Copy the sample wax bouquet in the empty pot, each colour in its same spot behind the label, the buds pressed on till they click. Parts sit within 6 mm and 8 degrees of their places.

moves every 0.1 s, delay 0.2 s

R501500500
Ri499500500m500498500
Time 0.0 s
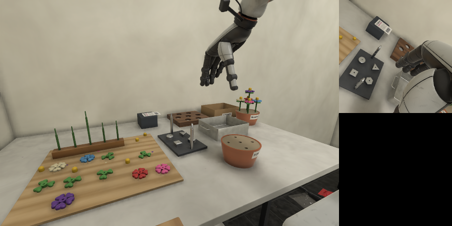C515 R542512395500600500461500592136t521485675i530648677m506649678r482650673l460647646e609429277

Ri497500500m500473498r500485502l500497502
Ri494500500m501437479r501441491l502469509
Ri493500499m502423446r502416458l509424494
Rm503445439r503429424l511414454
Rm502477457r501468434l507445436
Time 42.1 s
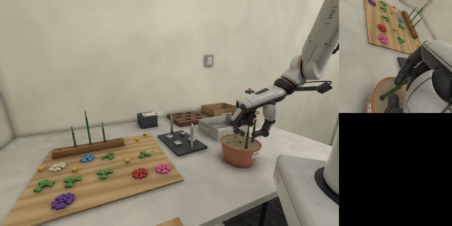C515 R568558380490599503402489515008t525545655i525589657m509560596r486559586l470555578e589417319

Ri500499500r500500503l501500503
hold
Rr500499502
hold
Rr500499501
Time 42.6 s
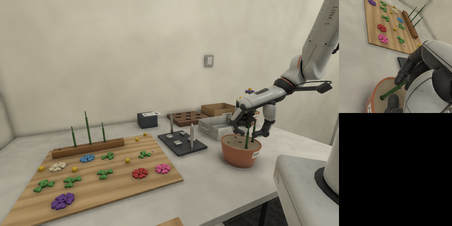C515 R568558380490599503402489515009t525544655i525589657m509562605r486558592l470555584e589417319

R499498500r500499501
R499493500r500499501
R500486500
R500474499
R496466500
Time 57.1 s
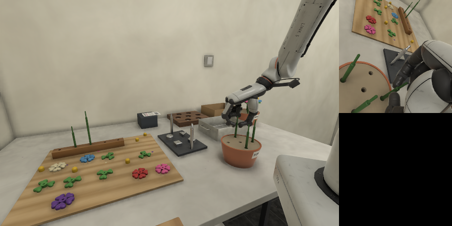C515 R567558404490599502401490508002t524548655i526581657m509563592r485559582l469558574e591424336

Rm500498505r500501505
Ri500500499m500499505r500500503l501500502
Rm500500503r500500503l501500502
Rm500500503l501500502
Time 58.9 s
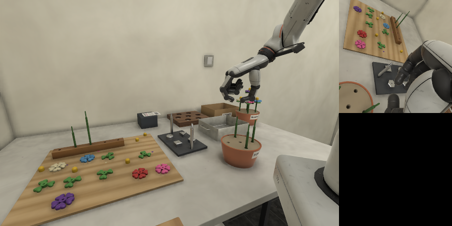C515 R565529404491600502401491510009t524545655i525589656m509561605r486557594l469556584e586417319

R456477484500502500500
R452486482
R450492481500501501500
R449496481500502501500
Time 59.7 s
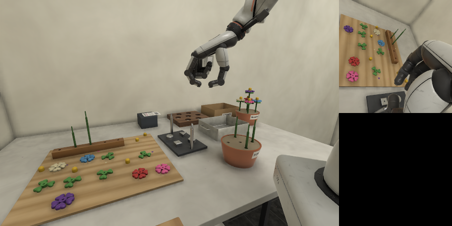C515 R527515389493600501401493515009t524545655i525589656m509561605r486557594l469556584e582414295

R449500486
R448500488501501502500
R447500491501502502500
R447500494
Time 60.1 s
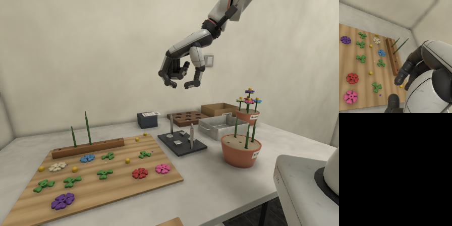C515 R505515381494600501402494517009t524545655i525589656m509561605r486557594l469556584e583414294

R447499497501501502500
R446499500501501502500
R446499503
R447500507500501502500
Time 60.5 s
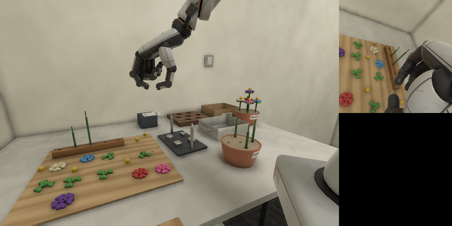C515 R482515379494600501402494519009t524545655i525589656m509561605r486557594l469556584e579414300

R447500510
R448500513501501502500
R450500515
R450499518
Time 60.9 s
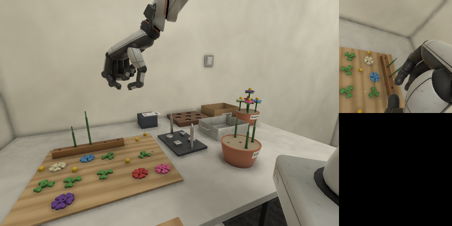C515 R458515381494600501402494520009t524545655i525589656m509561605r486557594l469556584e567416311

R451499520501501502500
R451500522
R452501522
R452502523501501502500
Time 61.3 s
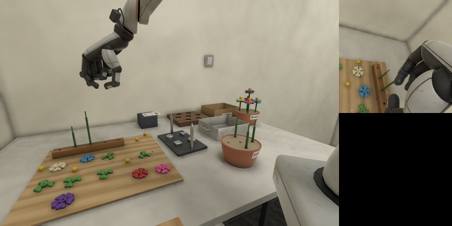C515 R436515389494600501402494521009t524545655i525589656m509561605r486557594l469556584e552423322

R453507522
R455513521
R458522520
R462531518501501502500
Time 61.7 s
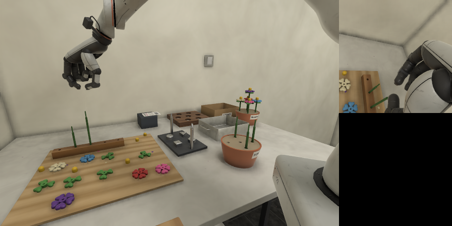C515 R415517398495600501403495522009t524545655i525589656m509561605r486557594l469556584e535436332

R468540514
R475544510
R483545507
R489542505
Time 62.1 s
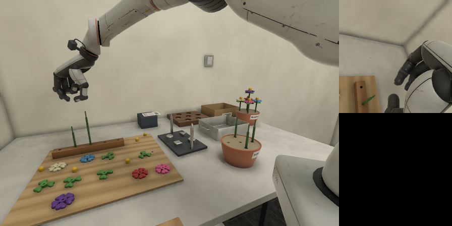C515 R399531404495600500403495523009t524545655i525589656m509561605r486557594l469556584e521455341

R495531503
R498519501
R500508501
hold
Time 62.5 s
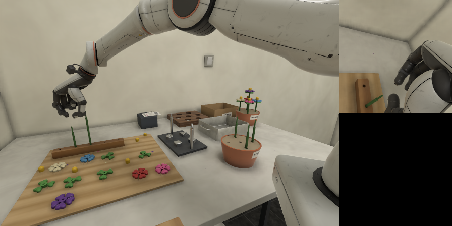C515 R394547406494600501403494523009t524545655i525589656m509561605r486557594l469556584e515467344

hold
hold
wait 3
R502499500
hold
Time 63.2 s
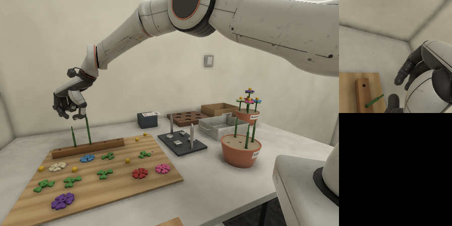C515 R394548406493600501403493523009t524545655i525589656m509561605r486557594l469556584e515468344

hold
R501499499
hold
R501502498
R501508496
R500516495
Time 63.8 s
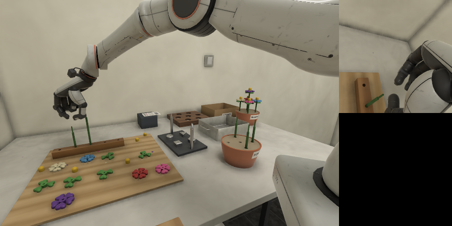C515 R394548406493600501403493523009t524545655i525589656m509561605r486557594l469556584e515467344

R500524495
R500529497
R500529499
R501524499
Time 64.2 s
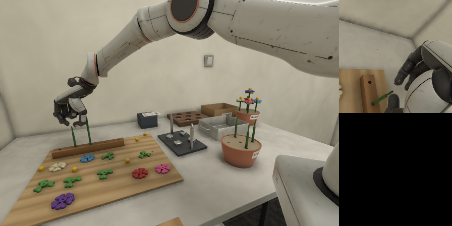C515 R394557404493600501403493523009t524545655i525589656m509561605r486557594l469556584e514469344

R501516499
R501508499
hold
R501499500
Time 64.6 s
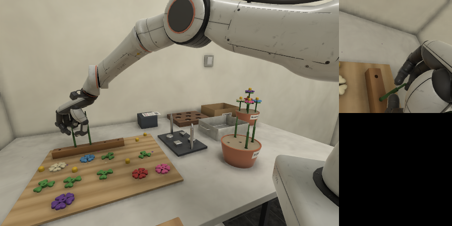C515 R393567404493600501403493523009t524545655i525589656m509561605r486557594l469556584e513473345

hold
Rt500505500i500495500
R501499499
Ri500495500
Rt500503500i500495500
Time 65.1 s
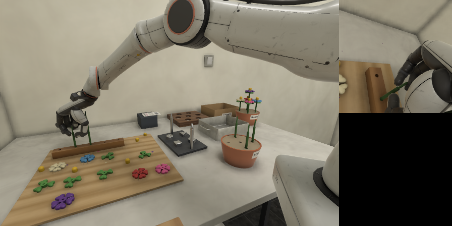C515 R393567404493600501403493523003t524548655i525585657m509561605r486557594l469556584e513474345

Ri500495500
Rt500503500i500495500
Rt500503500i501495500
Rt500504500i501495500
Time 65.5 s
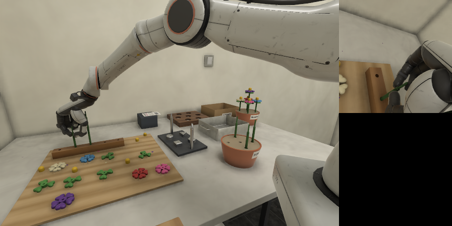C515 R393567404493600501403493523000t524551655i526581657m509561605r486557594l469556584e513474345

Rt500500499i500499499
Rt500502498i500498498m500500498r500500498l501500498
Ri501497497m500499495r500500496l501501496
Rt501504498i501496498r500500496
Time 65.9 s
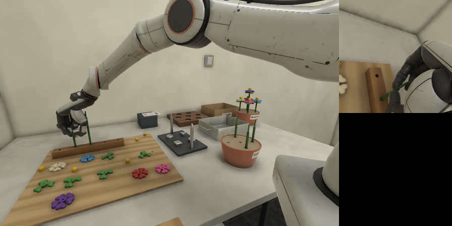C515 R393567404493600501403493523000t524552655i526579657m509561605r486557594l469556584e513474345

Rm500500495r500500496l501501496
Ri500497499m500500495r500500496l501501497
Rr500501496l500501497
Rm500500496r500501496l500501497
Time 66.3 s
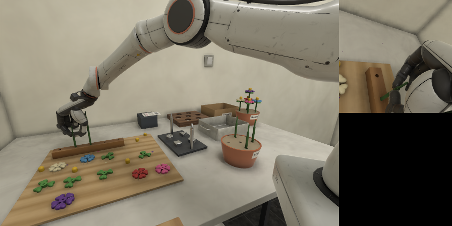C515 R393567404493600501403493523000t524553654i527578656m509561599r486557589l470557579e513474345

hold
R501495500m500501497r500501497l500501497
R501489500
R502479499m500502498r500502498
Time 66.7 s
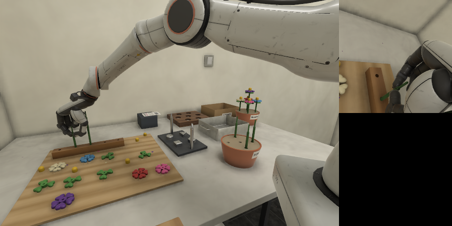C515 R393567404493600501403493523000t524553654i526578656m509561594r486558584l469558576e513474345

R503471499
R509465498
R520464495
R533468492
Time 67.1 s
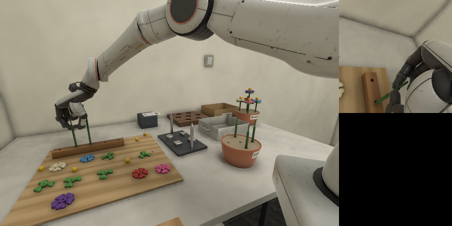C515 R394558404493600502403492523000t524553654i526578656m509563592r486560582l469559574e514469344

R542472489
R549479486
R551486484
R552492483499500499500
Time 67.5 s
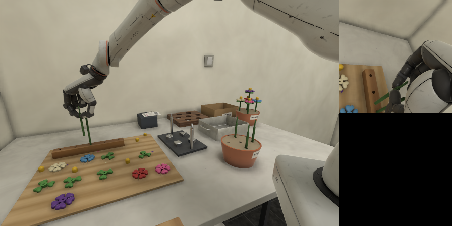C515 R409544401492600502403491523000t524553654i526578656m509563592r486560582l469559574e524450340

R553495482
R554498481499500498500
R554500481
R553500483
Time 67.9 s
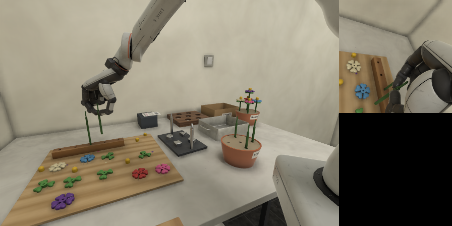C515 R435541393491600503403491524000t524553654i526578656m509563592r486560582l469559574e543430330

R554501486
R556501488
R556501490
R556501493
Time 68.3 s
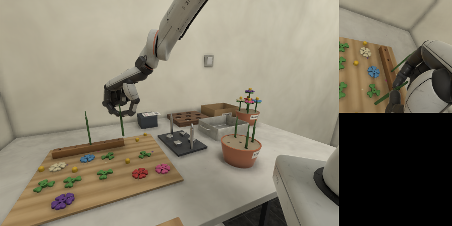C515 R455541388491600503403491524000t524553654i526578656m509563592r486560582l469559574e553423324

R557501495
R557501496
R556501498499501498500
R556501499
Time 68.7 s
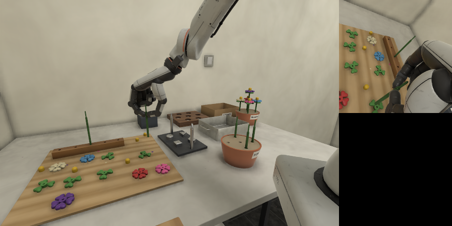C515 R480541386491600503403490524000t524553654i526578656m509563592r486560582l469559574e566417317

R556501500
R556501501
R556501502
R556501503
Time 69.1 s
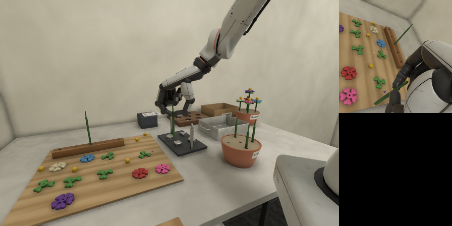C515 R504541386491600503404490525000t524553654i526578656m509563592r486560582l469559574e575415309

R555501504498500498500
R556501504
R556501505
R554501505
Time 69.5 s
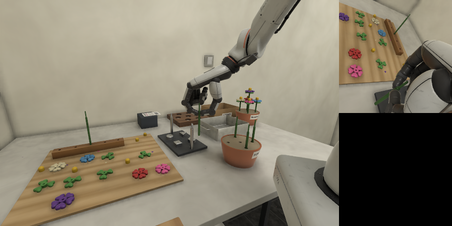C515 R528541388491600503404490525000t524553654i526578656m509563592r486560582l469559574e580414305

R549501505
R541501505
R527501503
R515501502499500498500
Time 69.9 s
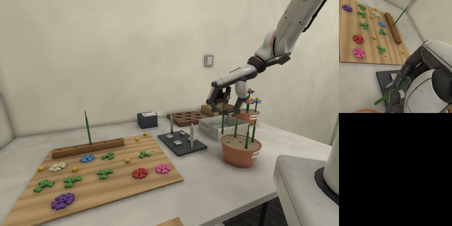C515 R550541391491600503404490525000t524553654i526578656m509563592r486560582l469559574e582414306

hold
hold
hold
hold
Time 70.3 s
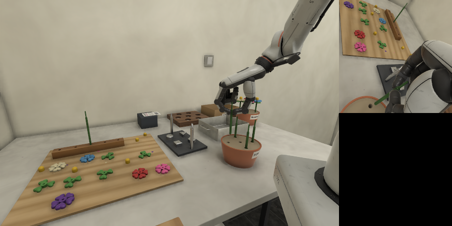C515 R556541392492600502404492525000t524553654i526578656m509563592r486560582l469559574e583415308

hold
hold
R499500500
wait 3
R500504499501500501500
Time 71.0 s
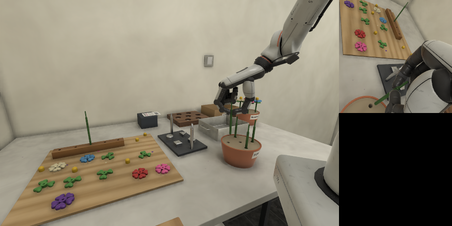C515 R556541392493600502404492525000t524553654i526578656m509563592r486560582l469559574e583415308

R500509499501500502500
R501515499501500503500
R501517499502500503500
R500515499
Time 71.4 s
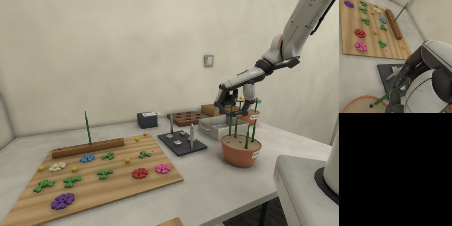C515 R556544392490600503404490525000t524553654i526578656m509563592r486560582l469559574e583415310

R499511499
R499508499
R500506499
R500504499t501502500i501496498m500500499r499501499
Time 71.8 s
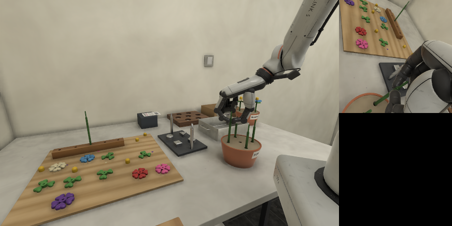C515 R556550392488599504404488525000t524553654i526578656m509563592r486560582l469559574e585416316

hold
hold
hold
R500503500
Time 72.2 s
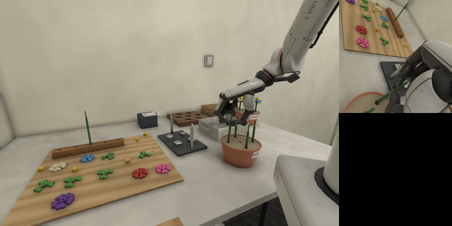C515 R556552392488599504404488525000t525552655i527577656m509563591r486560582l469559574e585416317

R500507500
R500511500
R500514499
R500512499
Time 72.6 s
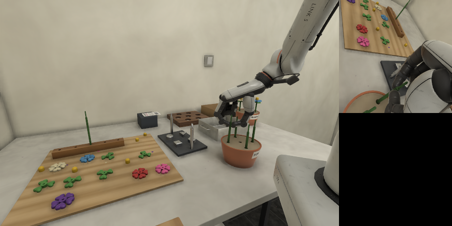C515 R556554392488599504404488525000t525552655i527577656m509563591r485560582l469559574e585417318

R499508499i500498499
R499504499t500501500i500499500
Rt500499500i500501500
Rt500498500i500501500
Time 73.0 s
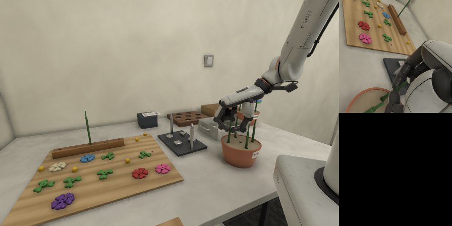C515 R556559392488599504404488525000t525552655i526578656m509563591r485560582l469559574e586418323

Rt500497500i500502500
Rt500497500i500502500
Rt500495500i499507500m500499502r500499502l500499502
R500499500t500495500i499508500m500499507r500500504l501498505
Ri499507500m500498510r500501505l500499505
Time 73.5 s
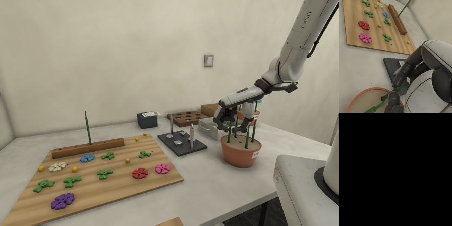C515 R556559392489599504404488525001t525549655i526580657m509563591r485560582l469559574e586418323

Rm499500509r500500505l500500504
Rm499500507l500500504
Rm500500503r500500503
Rm500500503r500500503
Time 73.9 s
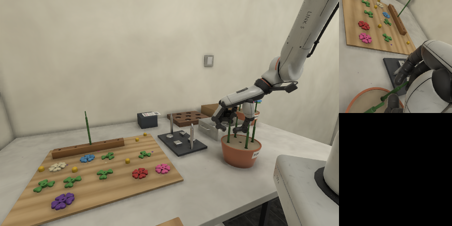C515 R556559392489599504404488525009t525544655i525588657m509562602r486560588l469557580e586418323

Rl501500502
Rr500499502l501499501
Rl501499501
Rr500499501l501499501
R500499499r500499501
R500494500r500499501
R500486500r500499501l500500501
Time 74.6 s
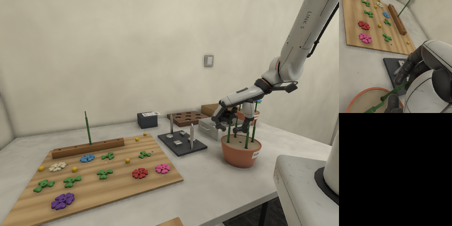C515 R556559392489599504404488525009t525544655i525589657m509561605r486559592l470556584e586418323

R499474500r500499501
R496466499t499498500i499503500r500499501
R482471496498496497500t499492500i499508500
R466481493496493495500t499490500i499510500
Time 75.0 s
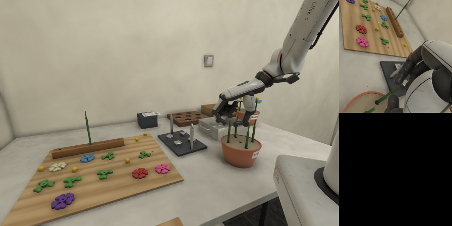C515 R556550392489599505404488525009t525544655i525589657m509561605r486558593l470556585e585416318

R454491493495490493500
R449496492494489493500
R447499491494490493500
R446500490494491493500
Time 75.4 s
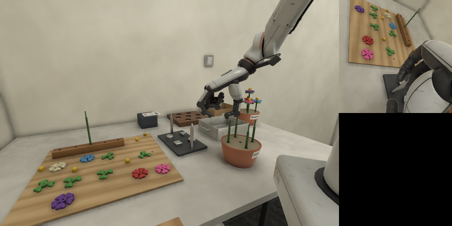C515 R541543388498600498401498514024t524535655i524599657m509562605r486557594l470556585e581415310

R446500490496493492500
R446500490497494491500
R446499489499496492500
R446500489501499492500
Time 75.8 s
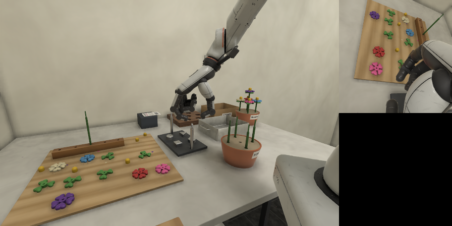C515 R518543383513599491401513501025t524534655i524599657m509562605r486557594l470556585e575416315

R446500488502501492500
R446500488503503493500
R447500488505505494500
R447500488506507495500
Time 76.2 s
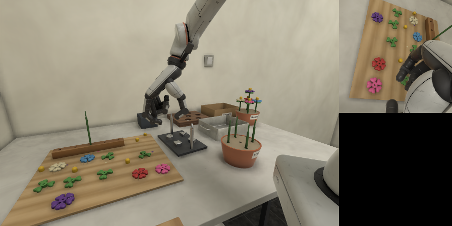C515 R495543378528596492404528500025t524534655i524599657m509562605r486557594l470556585e565418319

R448499488507508498500
R449499489508510500500
R449500488508511501500
R449501488508511503500
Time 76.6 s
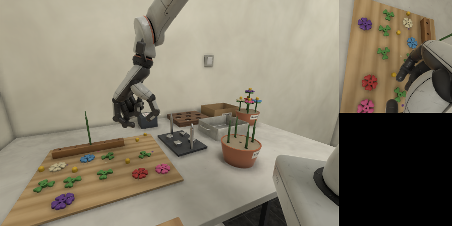C515 R472543373535593497407535514025t524534655i524599657m509562605r486557594l470556585e554422320

R450504488508511505500
R452507489507512506500
R453510489506512506500
R452513489506511507500
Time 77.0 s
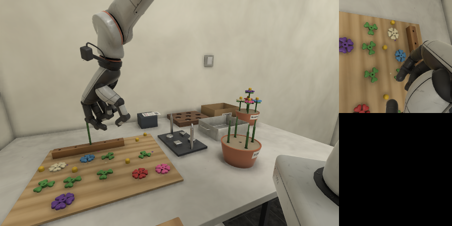C515 R450545367532595501411530534025t524534655i524599657m509562605r486557594l470556585e543425318

R454518490505510508500
R456521490503509509500
R458524491503508509500
R459527492502508508500
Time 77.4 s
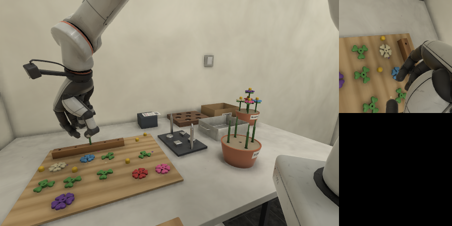C515 R428551362524597502416520550025t524534655i524599657m509562605r486557594l470556585e531433317

R461530492501508508500
R462531493501507509500
R466530493501506509500
R471526494501506509500
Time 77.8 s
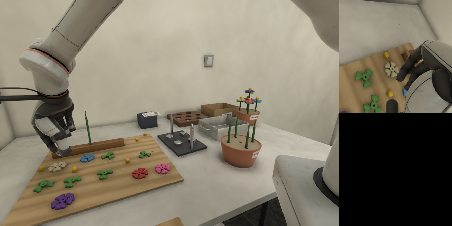C515 R409563357514599501421510560025t524534655i524599657m509562605r486557594l470556585e518444316

R480519496500507508500
R488511499500506507500
R496505501500504505500
hold
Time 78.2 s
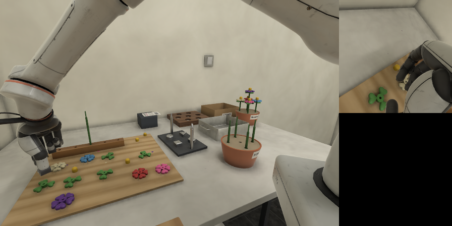C515 R397573354503600500427502568025t524534655i524599657m509562605r486557594l470556585e509454315

hold
hold
hold
hold
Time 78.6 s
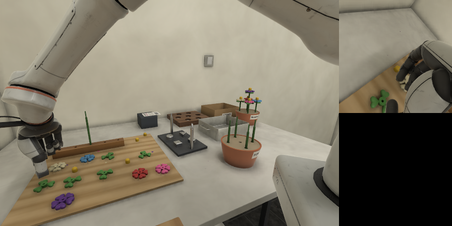C515 R396574354500600500428500570025t524534655i524599657m509562605r486557594l470556585e509455315

R502499501
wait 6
R502503500
R502508500
R502515499500499500500
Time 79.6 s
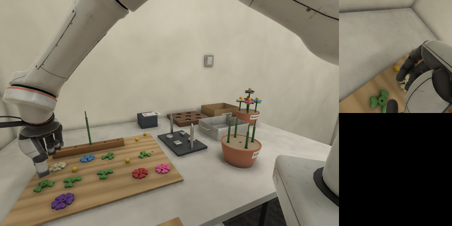C515 R396574355500600500428500570025t524534655i524599657m509562605r486557594l470556585e509455315

R502519499500498500500
R502521500
R501519500
R501513500
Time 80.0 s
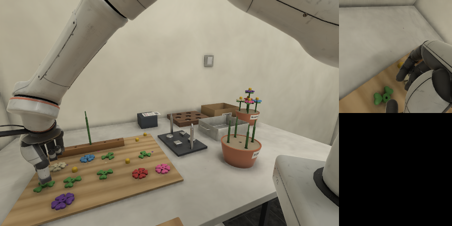C515 R397580354501600500427500569025t524534655i524599657m509562605r486557594l470556585e507458315

R501508500
hold
Ri499500500
hold
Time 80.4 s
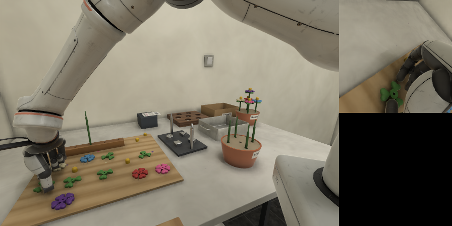C515 R397587354501600500427500568025t524534655i524599657m509562605r486557594l470556585e505462316

Rt501506500i500497500
Rt501507500i501495500
hold
Ri501495500
